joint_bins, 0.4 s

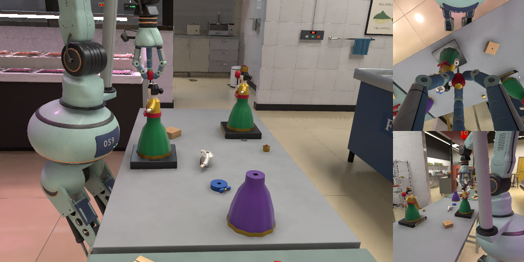R joints 6 -20 134 3 57 -66, 246 -18 283, 1 2 -100, 52 85 3, 20, tips 0 -18 146, 16 9 145, -16 10 146. Torso joints 268. Base. Camera 774 -981 476, -33 88 -33, 93 36 3

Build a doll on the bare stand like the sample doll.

131 133 137 129 117 124 10 128 128 128 128 128 128 128 128 128 128 128 128 128
